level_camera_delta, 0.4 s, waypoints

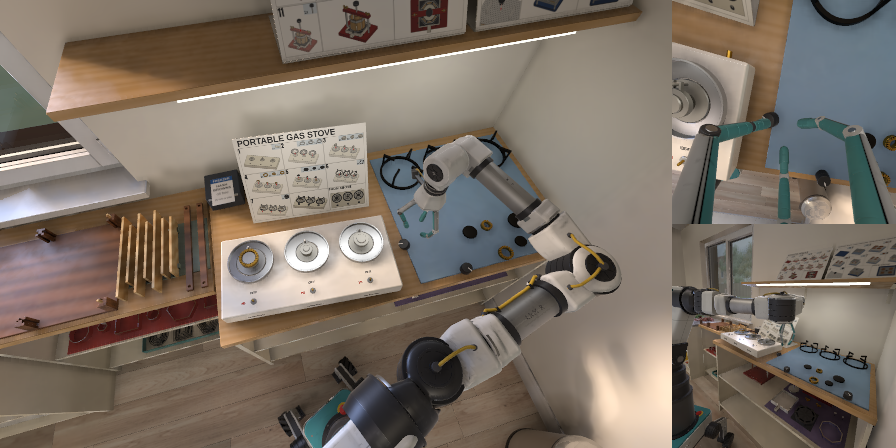R 252 857 477, 0 100 0, 100 0 -8, 46, tips 0 -30 200, 25 15 200, -25 15 200. Base. Head -39 60. Camera 1766, 0 87 49, 100 0 0

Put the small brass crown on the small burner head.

R661533531500504499499t500501500i500500500m500500500 B500500500
